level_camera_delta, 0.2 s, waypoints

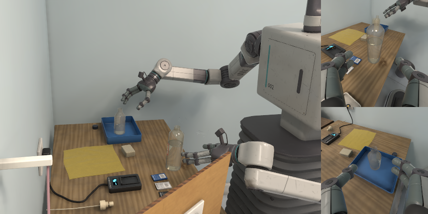R -91 516 1269, -56 60 -58, -72 0 69, 81, tips 0 -49 145, 12 48 146, -12 48 147. L 166 533 905, -66 39 64, 70 0 72, 99, tips 0 59 146, 12 -57 147, -12 -57 147. Camera 647, 3 38 92, 100 -8 0

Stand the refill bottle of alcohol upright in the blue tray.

R502492502500500500509t500496500i500504500m500504500 L500500500500500500501t500500500i500500500m500500500
